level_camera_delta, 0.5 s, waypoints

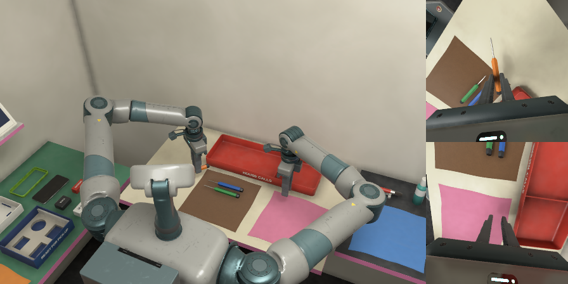R 228 1257 1183, -1 100 0, 44 1 90, 25. L -119 1255 1319, -1 100 1, -42 -1 91, 17. Base. Camera 1329, -3 65 76, 100 4 0

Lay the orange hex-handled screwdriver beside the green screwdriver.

R500500500 L581505418499577500483 B500500500
